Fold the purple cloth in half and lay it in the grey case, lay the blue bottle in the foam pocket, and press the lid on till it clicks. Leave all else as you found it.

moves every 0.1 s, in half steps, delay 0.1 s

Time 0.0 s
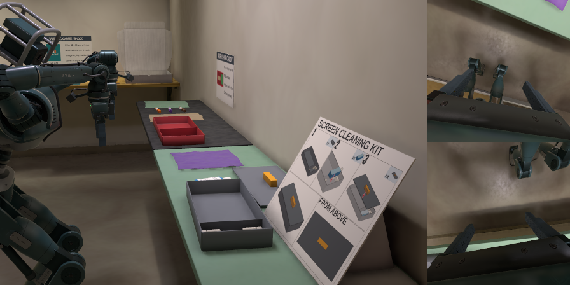C514 R411595635500600500470500596110e353542588 L402589716500600500530500405110e377546786

hold
R500496500 L500496500
R500484500e500484500 L500484500e500484500
R500468500e500466500 L500468500e500466500
R500454500e500456500 L500454500e500456500
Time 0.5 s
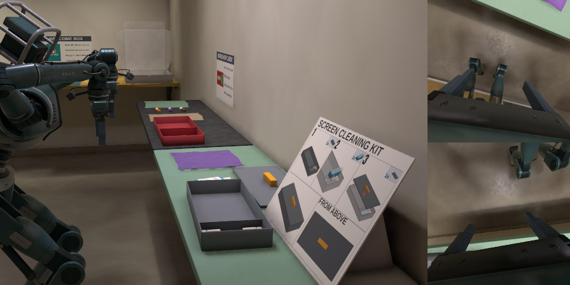C514 R412592635500600500470500596110e353541588 L402587716500600500530500405110e377545786

R500446500e498454501 L500446500e499454498
R500452500e498456501 L500450500e499456498
R500458500e500458500 L500458500e500458500
R500460500e500460500 L500462500e500458500
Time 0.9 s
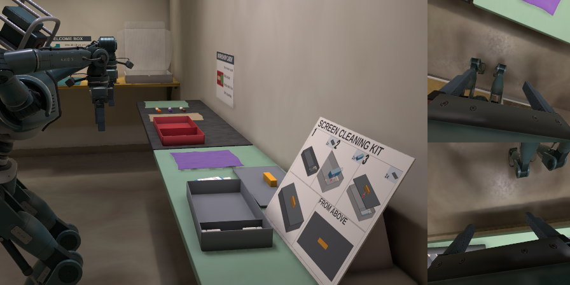C514 R411582635500600500470500596110e353531588 L402576716500600500530500405110e377535786

R500458500e500460500 L500460500e500458500
R500460500e500460500 L500460500e500460500
R500462500e500460500 L500460500e500460500
R500464500e502460499 L500464500e501462502
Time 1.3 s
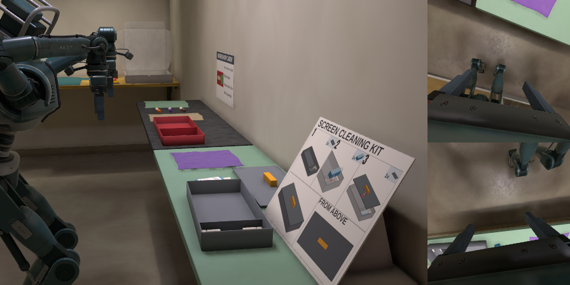C514 R411573635500600500470500596110e353523588 L402568716500600500530500405110e377526786

R500474500e501464497 L500474500e504466503
hold
hold
hold
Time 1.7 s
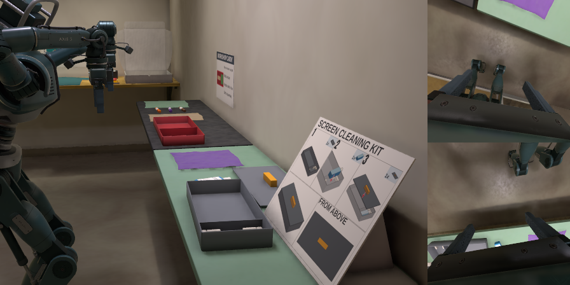C514 R411569635500600500470500596110e353516587 L402563716500600500530500405110e377520786

hold
hold
hold
R502500499
R505504497504498500500
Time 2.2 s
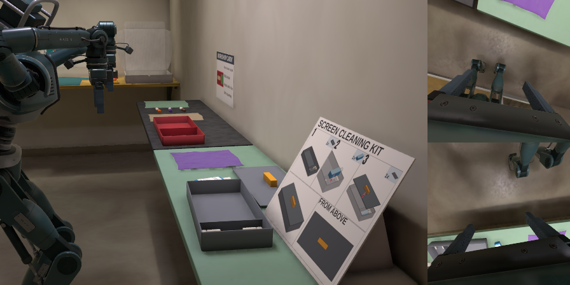C514 R411569635500600500470500596110e353516587 L402563716500600500530500405110e377520786

R510508497509498500500e504524489
R516514497511496499500e508536485
R521520497513494498500e514546482
R524526500515492499500e517556481
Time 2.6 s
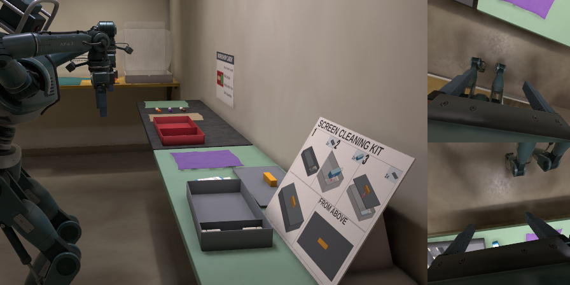C514 R414571634500600506468494595110e354521586 L402563716500600500530500405110e377520786

R529534504520488499500e525566483
R535540512521484501500e533572486
R541546520520482499500e542580491
R543550530520478499500e553584499
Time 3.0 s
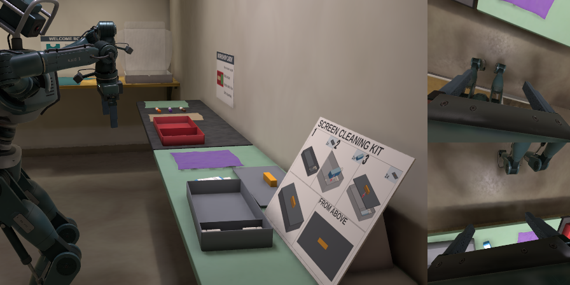C514 R421579636499598520459481589110e359534582 L402563716500600500530500405110e377520786

R543554544520474499500e562578508
R545556556517468499500e569578520
R545554571514464498500e579574531
R544552583510460497500e585560544
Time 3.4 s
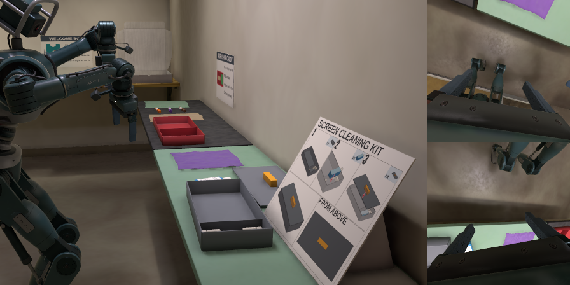C514 R430591646493594533442470576110e372551584 L402563716500600500530500405110e377520786

R542544593506458495500e588546555
R538540599503456492500e586538563
R534534603499454489500e586526574
R529526602494454487500e582510578
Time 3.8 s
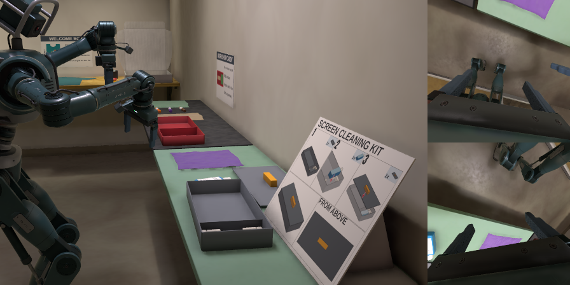C514 R439600666486593533420470552110e391563595 L402563716500600500530500405110e377520786

R525520599490454485500e574500580
R522514592488456484500e566490582
R520508584486458485500e558476581
R517502574483460484500e550468578
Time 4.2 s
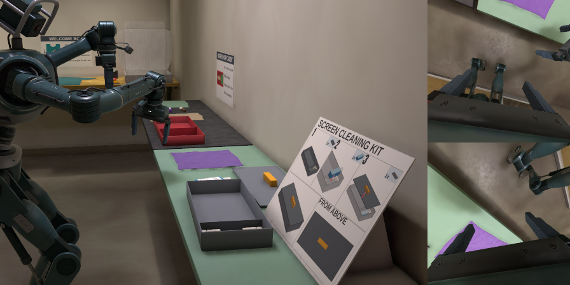C514 R444604687486597521405481524110e407563612 L402563716500600500530500405110e377520786

R517498563483464484500e537472569
R514496553485470483500e530472563
R514496542486476485500e521472550
R511496532488480488500e517480545
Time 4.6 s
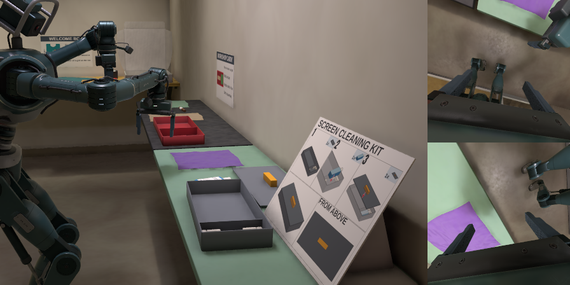C514 R447604700494600506400494500110e416557628 L402563716500600500530500405110e377519786

R509492523491486491500e511482532
R505496515495490494500e506484517
R503498507e502492508
Re500498500
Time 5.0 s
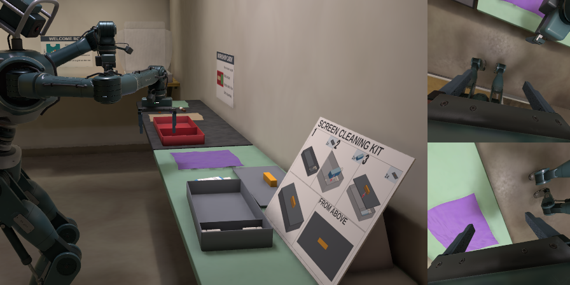C514 R449603704500600500400500491110e418553635 L402563716500600500530500405110e377520786

hold
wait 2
B501499500
B502496501
B504491503
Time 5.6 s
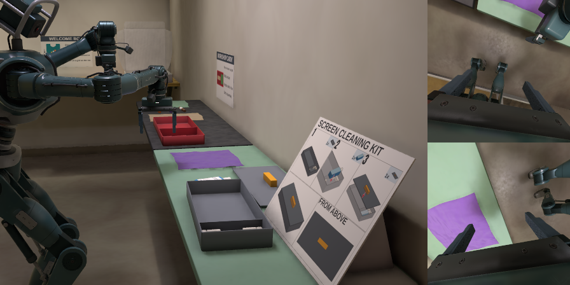C514 R449603704500600500400500491110e418552635 L402563716500600500530500405110e377520786

B507486504
B510482505
B512478507
B514474508
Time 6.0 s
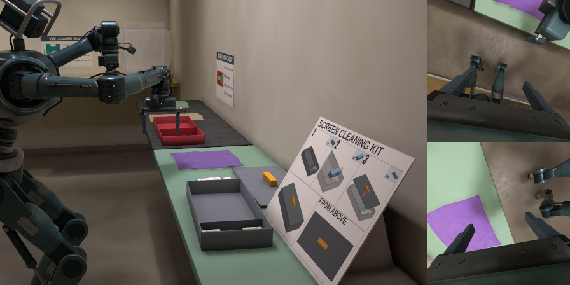C514 R453603701500600500401500490110e423552632 L406563713500600500531499405110e381520782

B516471509
B517468510
B518466510
B519464511
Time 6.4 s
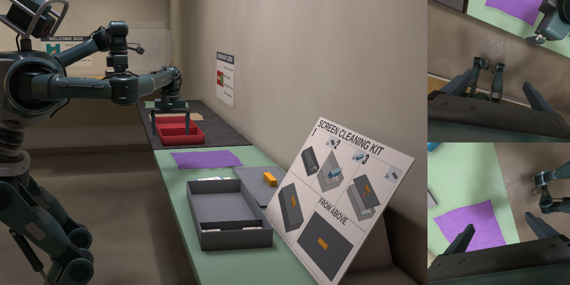C514 R463603696500600500401500487110e435552626 L416563706500600500533499406110e388520775

B520463511
B521462512
B521462512
B520462511
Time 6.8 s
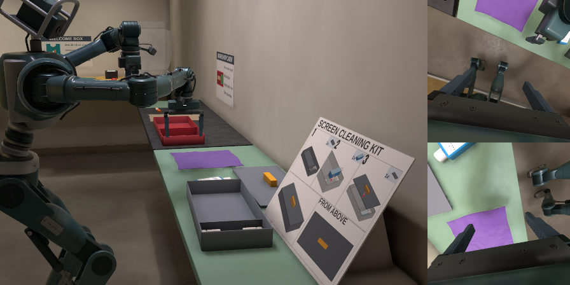C514 R476603688500600500401500484110e451552617 L429563696500600500536499407110e399520765

B519463511
B519465511
B518468510
B516471509
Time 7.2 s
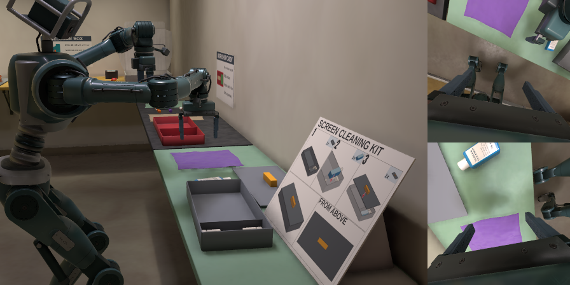C514 R490603681500600500402500481110e466552609 L442563688500600500540500408110e410520755

B514473508
B512477507
B510481506
B508485504
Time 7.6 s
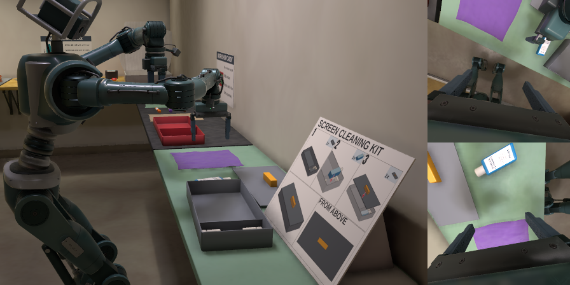C514 R500603676500600500402500478110e478552604 L452563682500600500542500409110e418520748

B506489503
B503494502
hold
hold
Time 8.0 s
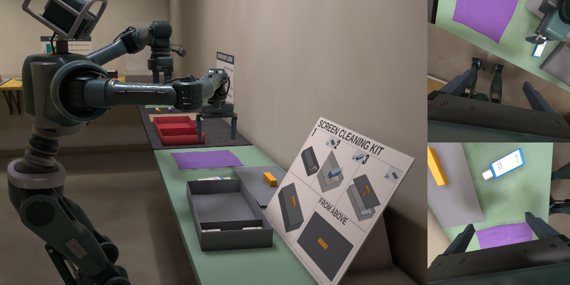C514 R504603674500600500403500477110e483552602 L456563679500600500543500410110e422520745

hold
hold
R500500500500500500460 L507510514500492500460
R500500500500500500460 L513520532500484500460
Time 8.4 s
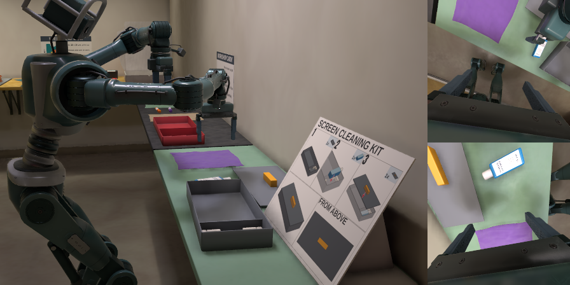C514 R504603674500600500403500477110e483552602 L456563679500600500543500410110e421520745

R500500500500500500460 L521534548500474500460
R500500500500500500460 L527542560500468500460
R500500500500500500462 L528546569500464500461
L528546569500464500500
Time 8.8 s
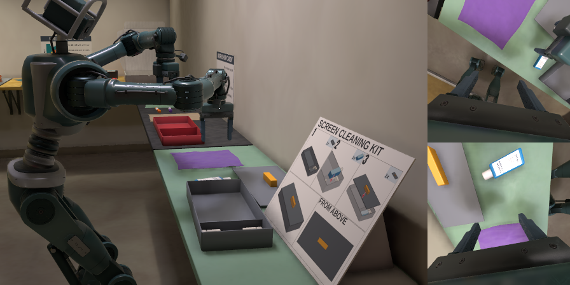C514 R504603674500600500403500477079e483552602 L460570688500600500558500418080e420524752

L530546568500464500500
L531548569500464500500
L529548570500464500500
L528546569502464499500
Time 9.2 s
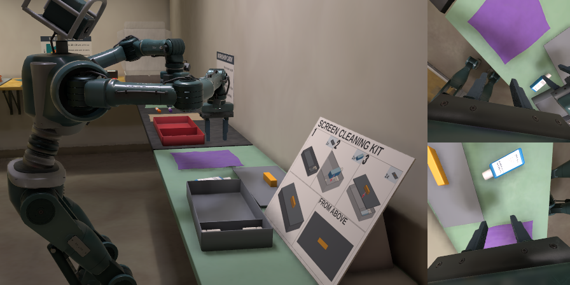C514 R504603674500600500403500477050e483552602 L466580703500600499577500437050e417529760

L528546569502464499500
R499500503 L531548569502462499500
R497504512 L531548569500464500500
R496510524 L530546568500464500500
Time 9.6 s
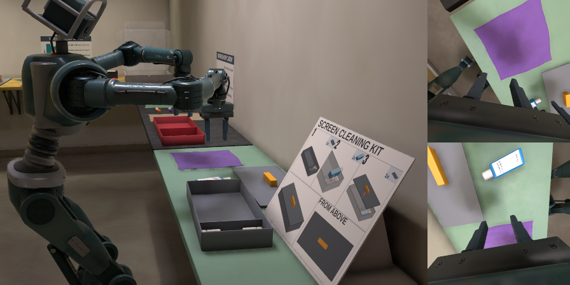C514 R504603674500600500403500477050e483552602 L473590718500600500592500460050e414535765

R492514539 L528546569500464500500e493516512
R491518551 L528546569502464499500e495516509
R488522559500502500500 L529546570502464499500
R487524566 L531550569499464498500
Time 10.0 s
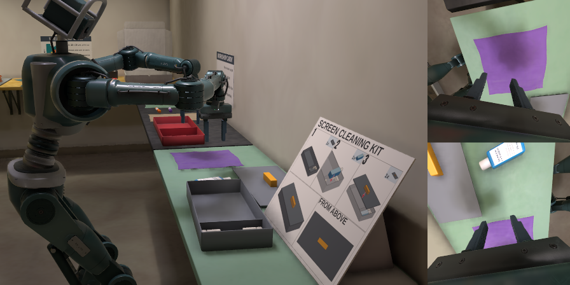C514 R502605682500600500403500477050e484554609 L479600733500600500599500486050e413539768

R486526569 L530552568499464498500
R486530564 L527556565502466499500
R488536554 L521562550502472499500
R491542542 L516566532500482500500
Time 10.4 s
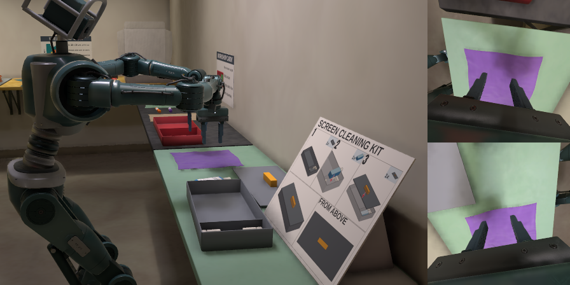C514 R499611696499600500402499478050e483557622 L485611747500600500599500512050e414546768

R495544527 L509558518500490500500
R498546514e495516518 L503546507
R499538507 L500524500
R499526503 L499508498
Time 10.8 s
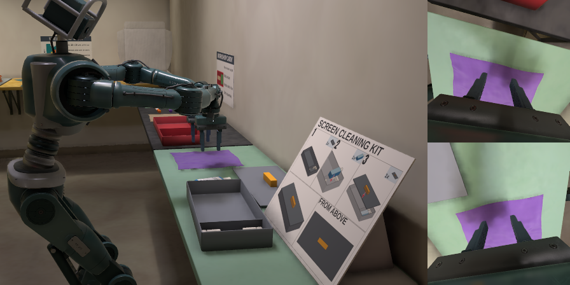C514 R498621702499600500402499478050e481561629 L487623752500600500598500522050e415553767

R499514498 L500500500
hold
R500500500
hold
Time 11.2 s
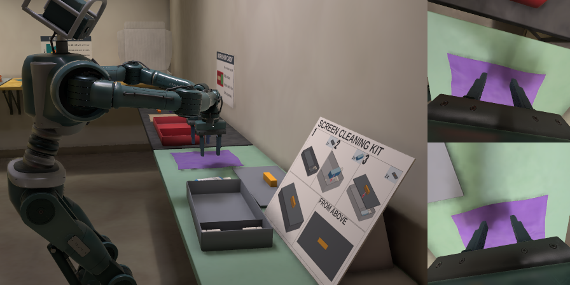C514 R498624703500600500402500478050e481562629 L487624752500600500598500521050e415553767

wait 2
R501518493 L497516499
R502534486 L496530500
R502538486 L496536500
R500530491 L498528501
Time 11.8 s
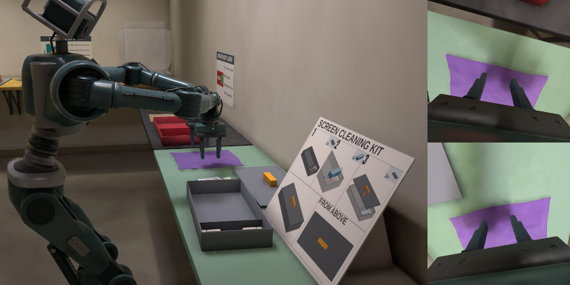C514 R498628701500600500402500478050e481564628 L487627752500600500598500521050e415555767

R500526496 L498526501
R501524497 L500522500
R500514500 L500514500
L500504500
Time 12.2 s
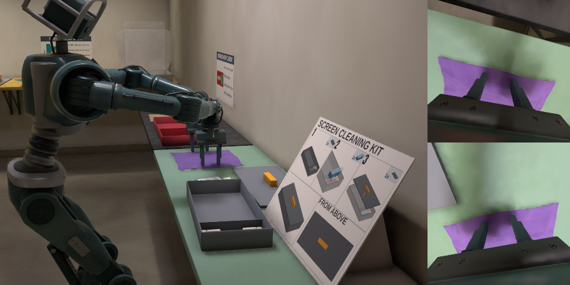C514 R498634700500600500402500478050e481567628 L487633752500600500598500521050e416558766

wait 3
R500500500
R500502500 L500502500
R500504500 L500504500
R500506500 L500506500
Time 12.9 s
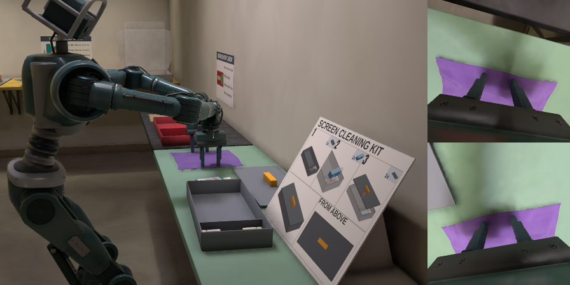C514 R498634700500600500402500478050e480568628 L487634752500600500598500521050e416558766

R500506500 L500504500
R500506500 L500504500
L500506500
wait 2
R500508500500500500490 L500506500500498500490
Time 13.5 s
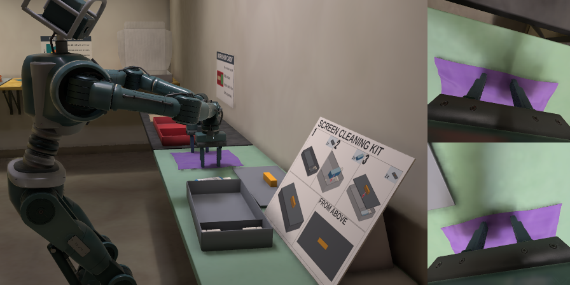C514 R498635700500600500402500478050e480568628 L487634752500600500598500521050e416559766

R500508500500500500490 L500508500500498500490
R500508500500500500490 L500508500498500501490
R500508500499500498490 L501508502498500501490
R502508499499500498490 L500508500501500502490
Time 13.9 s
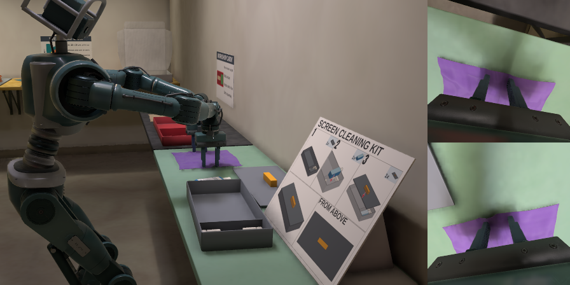C514 R498635700500600500402500478035e480568628 L487634752500600500598500522032e416559766

R502508499500500500490 L498508501501500502490
R504508500500500500490 L498508501500500500490
R504508500500500500490 L498508501500500500490
R502508499500500500490 L498508501501500502491
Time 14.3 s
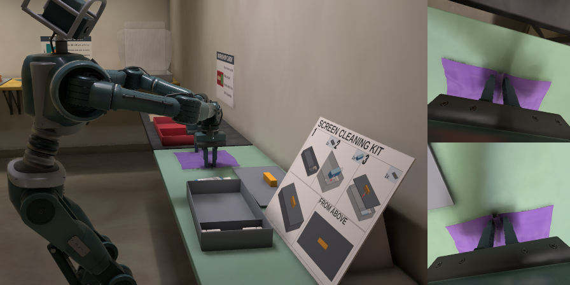C514 R498635700500600500402500478016e480568628 L487634752501600500598499522013e416559766

R502508499500500500494 L501508502499500503494
R502508499500500500495
L498508501500500500495
hold
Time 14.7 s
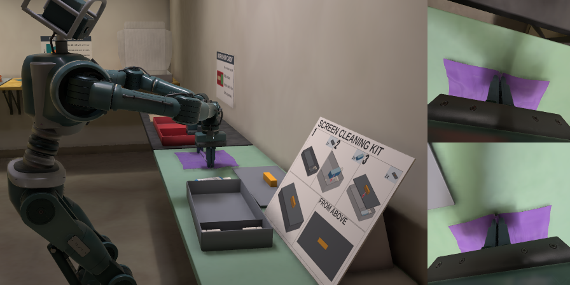C514 R498635700500600500402500478002e480568628 L487634752500600500598500522002e416559766

hold
R499488498 L498486501
R499464498 L498462501
R500436500 L500434500
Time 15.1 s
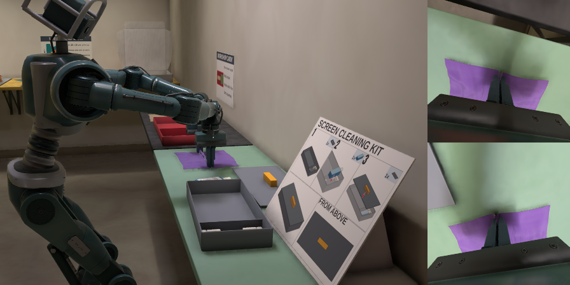C514 R498633700500600500402500478002e480568628 L487633752500600500598500522002e416559766

R500420500 L499420498
R500414500 L502414499
R501412502e505452502 L502414499
R501414502 L502414499
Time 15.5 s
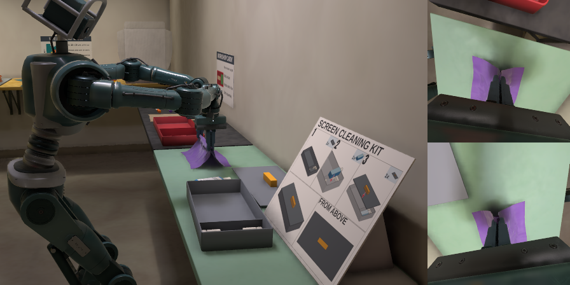C514 R498616700500600500402500478002e482561626 L487616752500600500598500522002e414551768

R500416500 L499414498
R505418496500498500500 L502416490500496500500
R515422486499492498500 L504422476500492500500
R538442464499482498500 L509442449500482500500
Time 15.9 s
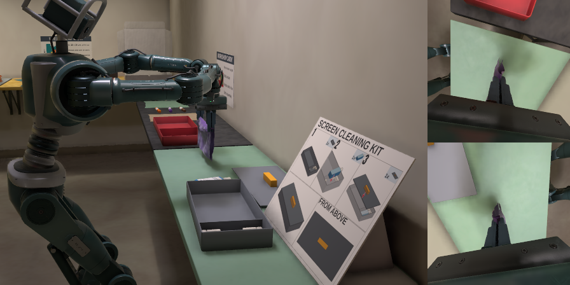C514 R499598700500600501403500477002e482552626 L487598750500600500597500524002e413542768

R559464443500472500500 L511464421500470500500
R571486431498466501500 L514486405500464500500
R573496430500464500500e505490460 L514496400500464500500
R570500433500466500500 L512500405500466500500e533488449
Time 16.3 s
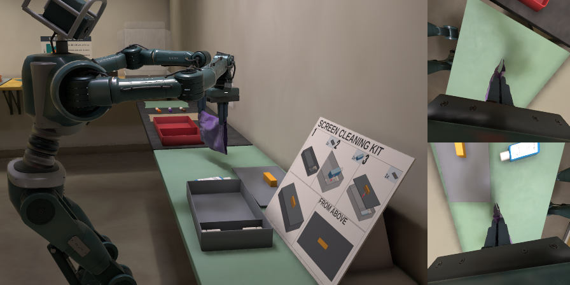C514 R511592687500600500410500457002e483548620 L489591734500600500590500544002e418537761

R564500439500468500500 L511500413500468500500
R548502453499474498500 L510500433500476500500
R532502469499482498500 L506502457500484500500
R515500486 L501502479499492498500
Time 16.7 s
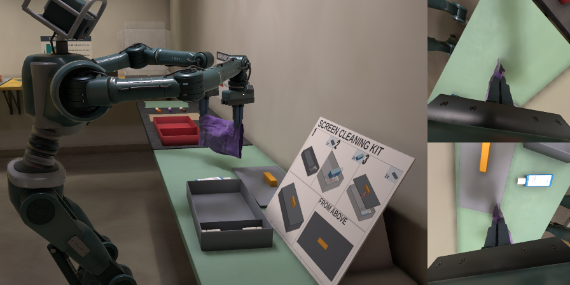C514 R523592676500600500421500439002e484547613 L491591717500600500579500561002e424535751

L501500493499496498500
R500500500
hold
hold
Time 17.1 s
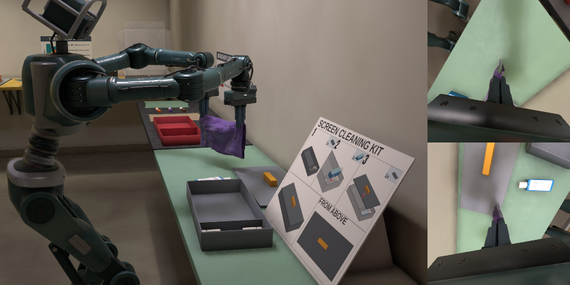C514 R524592675500600500422500437002e484547612 L492591715500600500578500563002e425535750

B500500499
B501497493
B503491480
B504484464
